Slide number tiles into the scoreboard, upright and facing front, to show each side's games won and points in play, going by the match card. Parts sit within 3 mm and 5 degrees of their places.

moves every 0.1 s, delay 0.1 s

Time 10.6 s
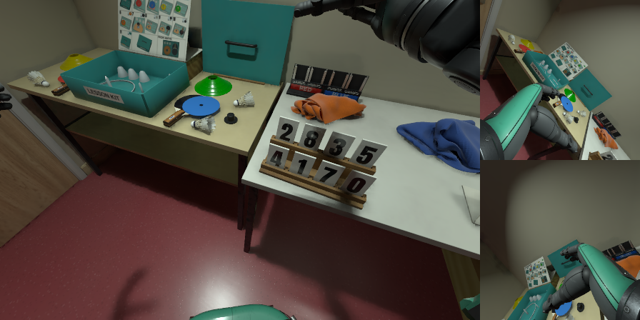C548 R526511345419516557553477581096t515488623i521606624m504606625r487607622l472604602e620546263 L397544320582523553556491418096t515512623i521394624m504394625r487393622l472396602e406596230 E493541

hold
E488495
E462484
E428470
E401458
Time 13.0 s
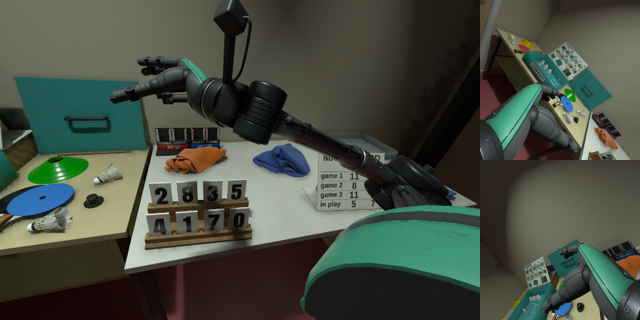C531 R455517338401516499496477597096t515488623i524605624m506606625r490540568l478538563e579552326 L365550242536523590593491465096t515512623i521394624m504394625r487393622l472396602e424602174 E458526

R500501501t500505501i500492501m500494500r500500499l501501498
R500504502t500511501i500486501m500489500
R500504502t500512501i500486500m500488500
Rt500513500i500489500m500488500
R500500500t500512500i500488500m500488500
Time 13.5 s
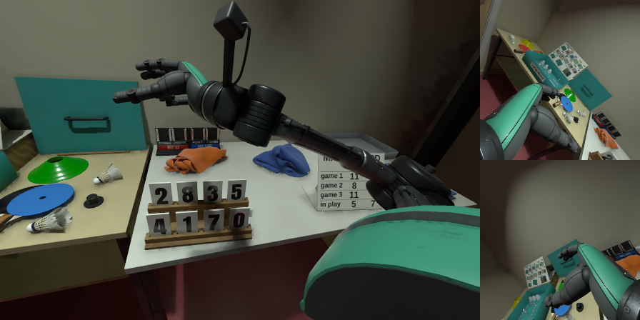C531 R455518338401516499496477597078t515499624i524590625m506595625r490540566l479539560e580552326 L365550242536523590593491465096t515512623i521394624m504394625r487393622l472396602e424602174 E458526

Rt500513500i500487500m500488500
Rt500513500i500488500m500488500
Rt500511500i500488500m500488500
R499501501t500510500i500488500m500488500
R498506508499502497500t500509500i500495500m500488500
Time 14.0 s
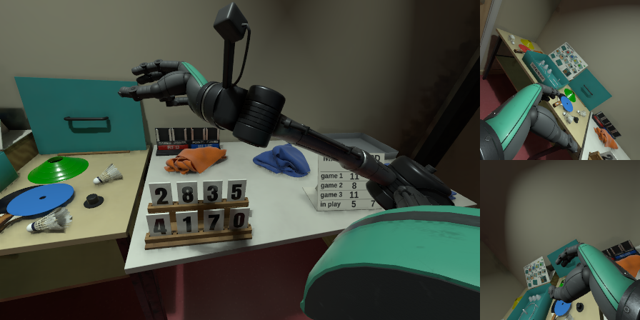C531 R455518338401516499496477597041t515518624i524571626m506575625r490540566l479539560e580552326 L365550242536523590593491465096t515512623i521394624m504394625r487393622l472396602e424602174 E458526

R496514519497504492500t500509500i500494500m500495500
R493524530496506487500t500503500i500497500m500495500e488503507
R490535535494506482500t500504500m500496500e483503509
R487544536494505477500t500501500i500499500m500499500e478503511
R485551531494502472500t501511497i499494498m500495498r500500498l500500498e473501513
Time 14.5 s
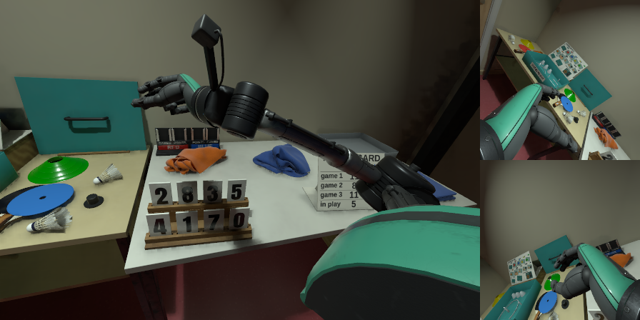C531 R451532352407537505499484599023t515527625i524564625m506565626r490540566l479539560e572554329 L365550242536523591593491466096t515512623i521394624m504394625r487393622l472396602e424602174 E458526

R486554524494499468500t500502500i500499500m500499500r500500499l500499500e470497514
R488553516494496467500t500506498i499497499m500496499l500500499e470494513
R491547510495494468500t501511497i499495499m500494498r500500497l500500498e471491511
R496538506497493471500t500498501i500502501m500501501r500500501l500500501e474488509
R500528503498493476500i501504501m500504501l500500501e480488507
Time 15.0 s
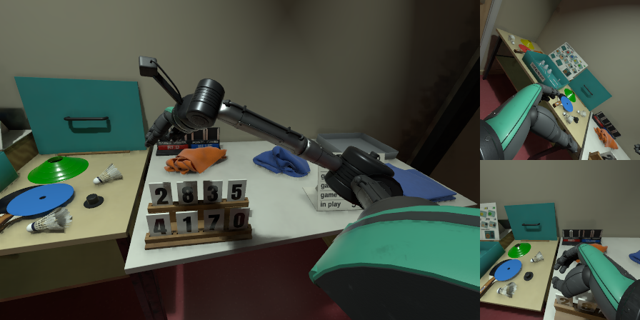C531 R447561361442581495488497599006t516538622i523558624m506559624r490540564l479539558e557551335 L365550242536523591593491466096t515512623i521394624m504394625r487393622l472396602e424602174 E458526

R501519502498495483500r500500502e485491505
R501510501499497490500e491495503
hold
hold
hold
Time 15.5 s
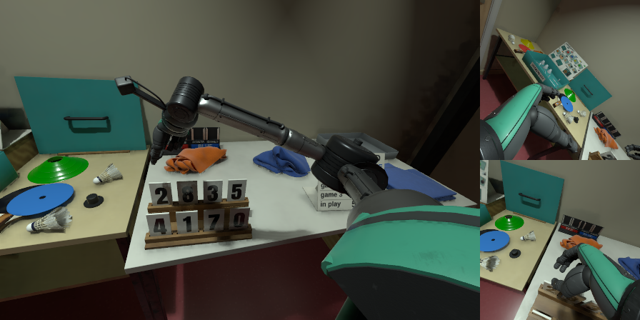C531 R448568362462592490481503598019t515530624i524563625m506564625r490540566l478539560e553548337 L365550242536523590593491465096t515512623i521394624m504394625r487393622l472396602e424602174 E458526

hold
hold
R499501500
R500506500
R500512500
R501520500
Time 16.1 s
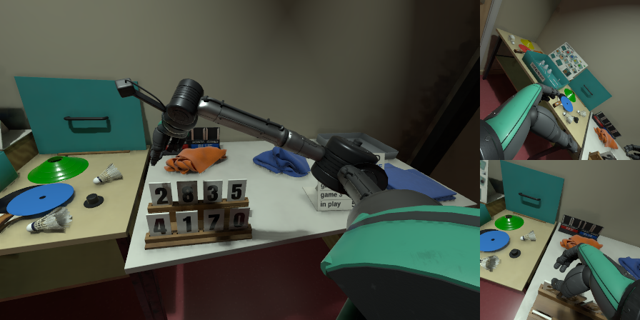C531 R448571362462592490481502598019t515530624i524563625m506564625r490540566l478539560e554549337 L365550242536523590593491465096t515512623i521394624m504394625r487393622l472396602e424602174 E458526

R500525500
R500531501500501500500
R500533501
R501530501500501501500
R501525501t500504500i500497500m500498500
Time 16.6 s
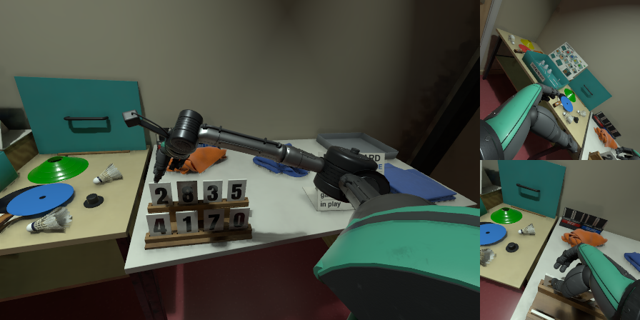C531 R448586362461592491482502598019t515530624i524563625m506564625r490540566l478539560e556554335 L365550242536523590593491465096t515512623i521394624m504394625r487393622l472396602e424602174 E458526

R501519501t500506500i500495500m500496500
R500513500i500495500m500496500
R500507500t500505500i500495500m500495500e500498500
Rt500505500i500495500m500495500
Rt500505500i500495500m500495500
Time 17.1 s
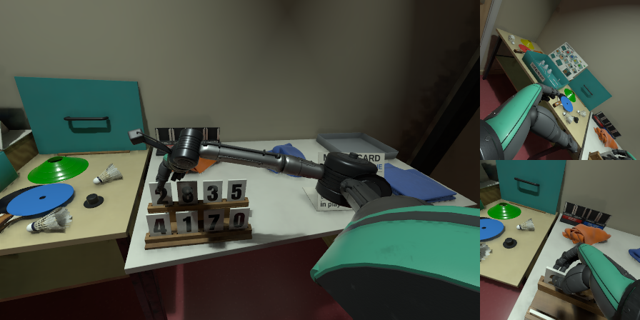C531 R448593363461592491482502598005t515537625i524557626m506558625r490540566l478539560e556555335 L365550242536523591593491465096t515512623i521394624m504394625r487393622l472396602e424602174 E458526

R500499499t500505500i500494500m500495500
R500497500t500500499i499499499m500495500
R500494500t500505498i499497499m500499499
R500489500t500510496i499497498m500499498r500501498l501500498
R500484499t500510497r500500497
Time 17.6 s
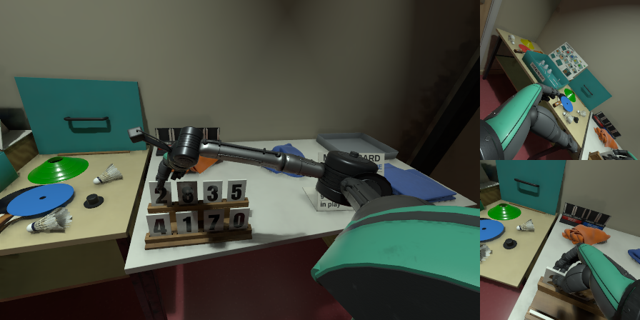C531 R448590362461592491482502598002t515538625i524555626m506555625r490540566l479539559e556554335 L365550242536523590593491465096t515512623i521394624m504394625r487393622l472396602e424602174 E458526

R500479500r500500497l501500497
R500475500t501507498i499496499m500497499r500500497
R500469500r500500497l500500498
R500463500
R501458500r500501498l500501498
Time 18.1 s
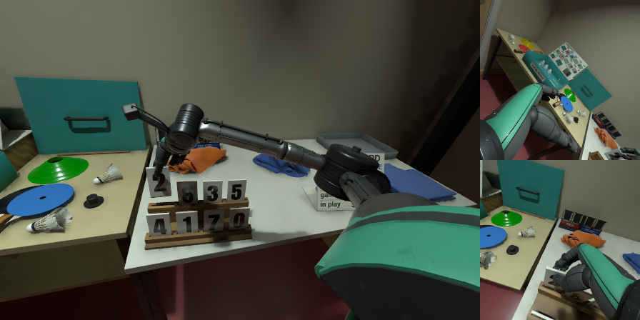C531 R448576362461592491482502598001t515539624i524555626m506556625r490540561l479539556e555551336 L365550242536523590593491465096t515512623i521394624m504394625r487393622l472396602e424602174 E458526

R501456500
R500459500e492485503
R500465500
R501472500
R501480499
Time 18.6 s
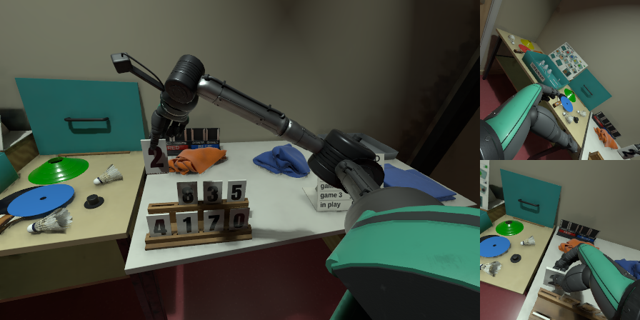C531 R448556363461592491482502598001t515539624i524555626m506556625r490541560l479540554e550545338 L364550242536523591593491465096t515512623i521394624m504394625r487393622l472396602e424602175 E458526

R500489500
hold
hold
hold
B502499502
B507495507
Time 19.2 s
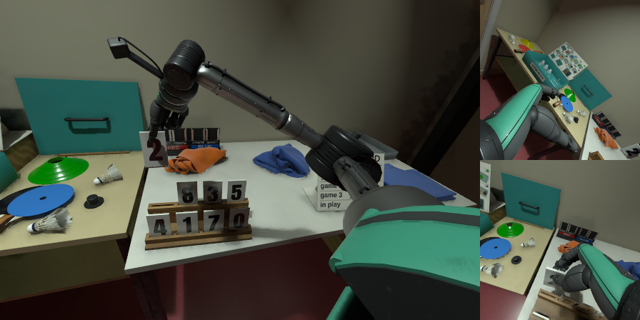C531 R448554363461592491482502598001t515539624i524555626m506556625r490541560l479540554e549544338 L364550242536523591593491465096t515512623i521394624m504394625r487393622l472396602e424602175 E458526

B514489513
B521483520
B527478526
R500501503499500500500 B533474531
B537472535
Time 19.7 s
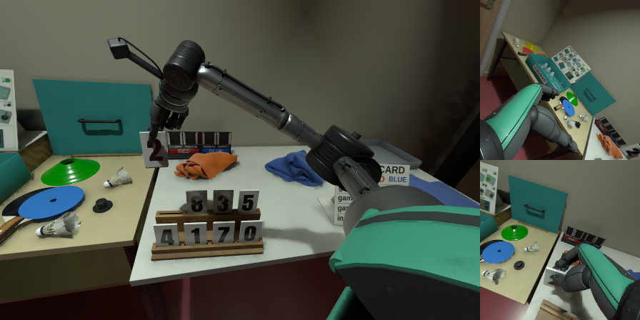C531 R448554363461591491482503598001t515539624i524555626m506556625r490541560l479540554e549544338 L364550242536523591593491465096t515512623i521394624m504394625r487393622l472396602e424602175 E458526

B539470538
Rt502507498r499501499l500500499 B540470538
R500500500 B540470537
B537472535
B533474532
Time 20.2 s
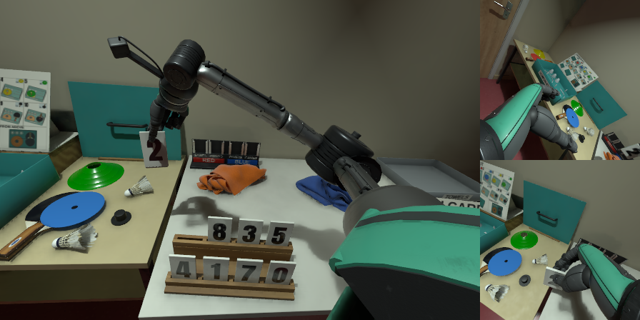C531 R448554363461591490482503598001t516539624i524555626m506556625r490542559l478540553e550544337 L364550242536523590593491465096t515512623i521394624m504394625r487393622l472396602e424602174 E458526

B528478527
B522483521
B515489514
B507494507
hold
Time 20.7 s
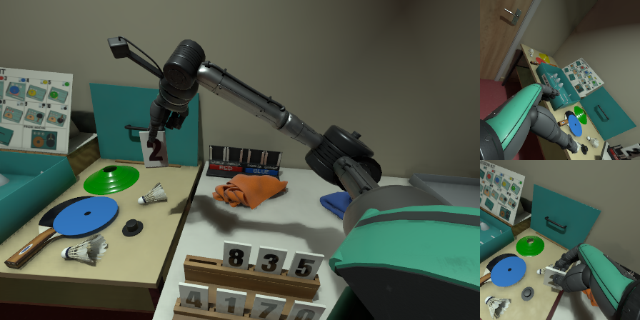C531 R448554363461592490482503598001t516539624i524555626m506556625r490542559l478540553e550544337 L365550242536523590593490465096t515512623i521394624m504394625r487393622l472396602e425602174 E458526

hold
hold
hold
hold
hold
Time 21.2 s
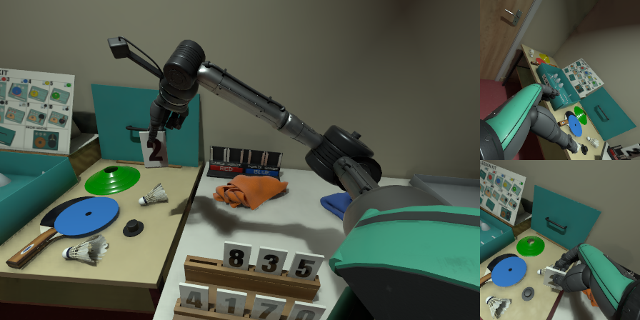C531 R448554363461591490482503598001t516539624i524555626m506556625r490542559l478540553e550544338 L364550242536523590593491465096t515512623i521394624m504394625r487393622l472396602e424602174 E458526

hold
R503496504
R505494511500501500500
R510498521501503500500
R514504530501504500500
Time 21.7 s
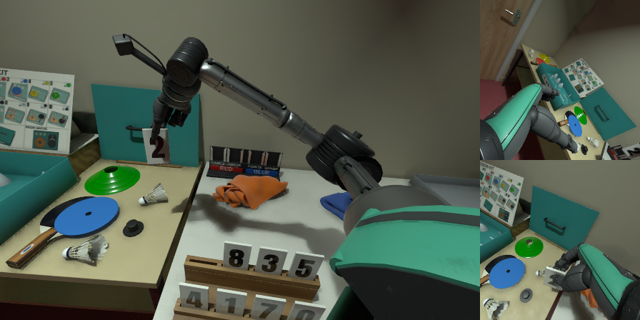C531 R450553367461592492484502599001t516539624i524555626m506556625r490542559l478540553e551543338 L364550242536523591593491465096t515512623i521394624m504394625r487393622l472396602e424602175 E458526

R517508537501504500500
R520510542501505500500
R521510544502505500500
R520511544502505500500
R520511544502506501500e505500499
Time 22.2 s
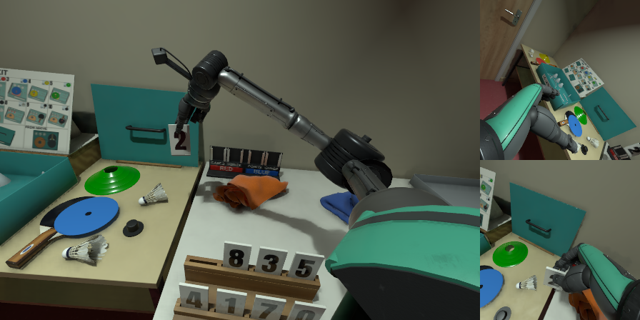C531 R460558390460592497492500600001t516539624i524555626m506556625r490542559l478540553e555545337 L364550242536523590593491465096t515512623i521394624m504394625r487393622l472396602e424602175 E458526

R520510545502506501500e504499499
R521510545502506500500
R521510544502505500500
R520510544502505500500
R520510544502506500500
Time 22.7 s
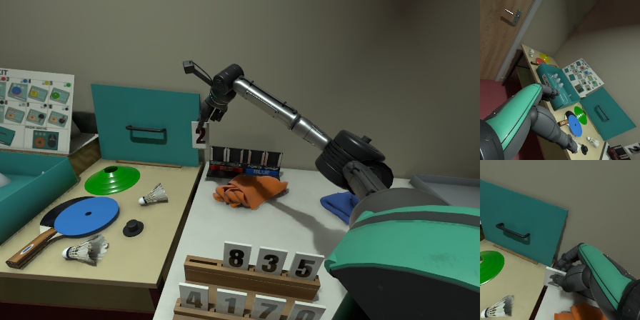C531 R471564414460592503502498600001t516539624i524555626m506556625r490542559l478540553e554545337 L364550242536523591593491465096t515512623i521394624m504394625r487393622l472396602e424602175 E458526

R519510544502506500500
R518510543502505501500
R517509537502505501500
R514509530501504500500
R509509520501503500500
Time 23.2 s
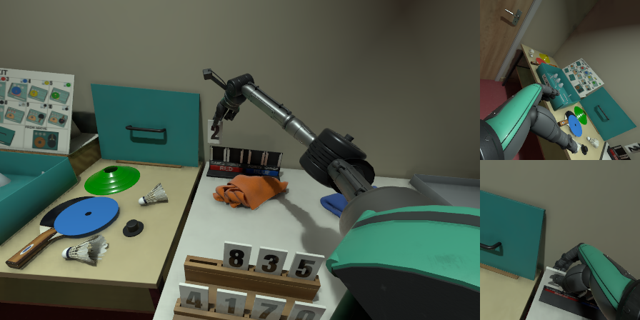C531 R481569435460591508511496599001t516539624i524555626m506556625r490542559l478540553e545545338 L364550242536523590593491466096t515512623i521394624m504394625r487393622l472396602e424602174 E458526

R504508511
R501505505
R500502502
hold
hold
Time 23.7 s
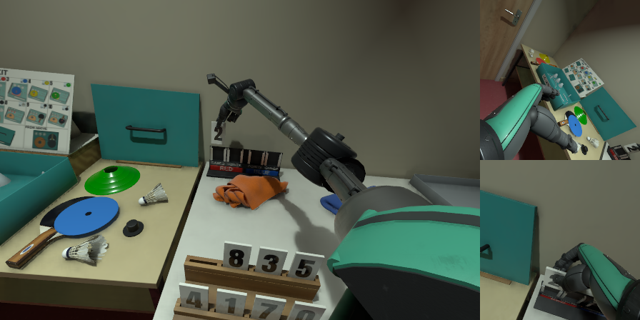C531 R482572438460591509512496599001t516539624i524555626m506556625r490542559l478540553e543546338 L364550242536523590593491465096t515512623i521394624m504394625r487393622l472396602e424602175 E458526

hold
R500500499
hold
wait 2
R501504501501500499500
R502508501
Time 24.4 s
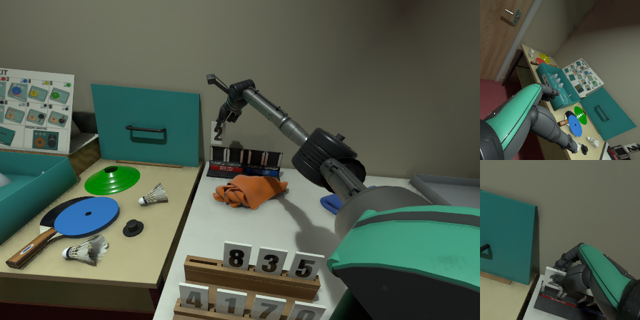C531 R482573438461591509512495599001t516539624i524555626m506556625r490542559l478540553e543546338 L364550242536523590593491465096t515512623i521394624m504394625r487393622l472396602e424602175 E458526

R502508501
R501505501
R500503501
R500503502
R500504503
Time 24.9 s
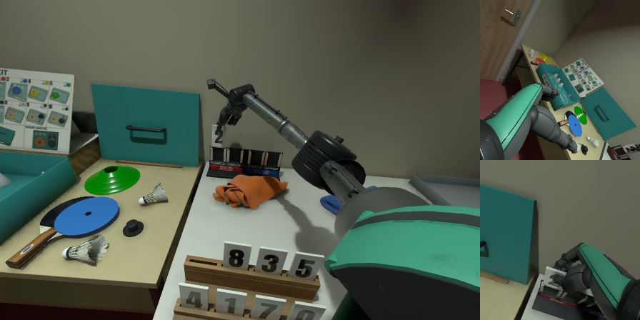C531 R482576439461592510512495599001t516539624i524555626m506556625r490542559l478540553e543547338 L364550242536523590593491465096t515512623i521394624m504394625r487393622l472396602e424602175 E458526

R500504504
R500505502
R500505500
R500504499
R500503499
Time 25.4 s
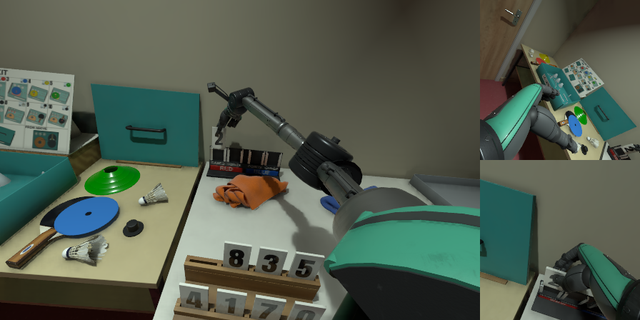C531 R482579440461592510512495599001t516539624i524555626m506556625r490542559l478540553e542548338 L364550242536523590593491465096t515512623i521394624m504394625r487393622l472396602e424602175 E458526

R500502499
hold
hold
R501507500
R501514500
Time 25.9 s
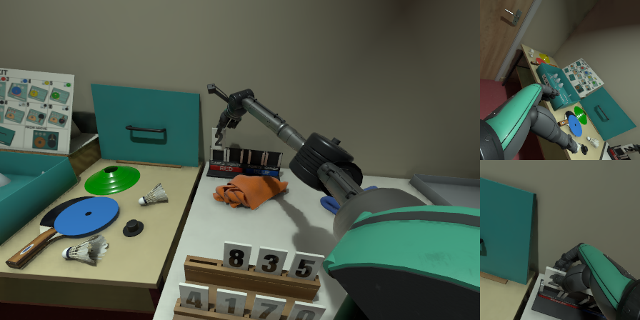C531 R482580440461592510512495599001t516539624i524555626m506556625r490542559l478540553e542549338 L364550242536523590593491465096t515512623i521394624m504394625r487393622l472396602e424602175 E458526

R500521500e503505498
R500523500
R500521500
R500515499t501505499i499497499
R500508500t500502500i500499500m500499500
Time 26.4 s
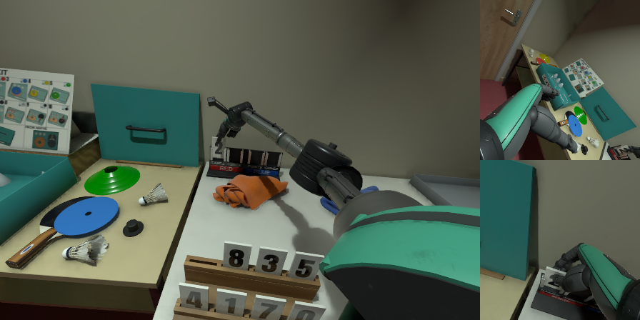C531 R482591440461592510512495599002t516539625i524555626m506556625r490542559l478540553e542552337 L364550242536523590593491465096t515512623i521394624m504394625r487393622l472396602e424602174 E458526

R500505500t500499500i500501500m500501500
Ri500501500m500502500
Rt500498500i500502500m500502500
Rt500498500i500503500m500503500
Rt500494500i500507500m500505500r500500501l500500501
Rt500493500i500507500m500506500r500500502l500500503
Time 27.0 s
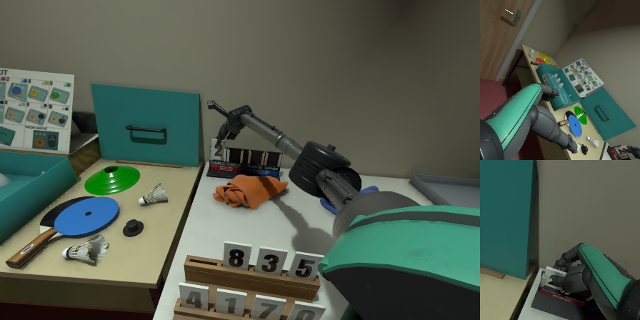C531 R482592440461592510512495599008t515536625i524558626m506559625r490542559l478540553e542552337 L364550242536523590593491465096t515512623i521394624m504394625r487393622l472396602e424602175 E458526

R500497500m500504500r500500503
R500490500r500501503l500500503
R501481498500499500500r500500502
R503473492r500500502
R505470483499498500500l501500501
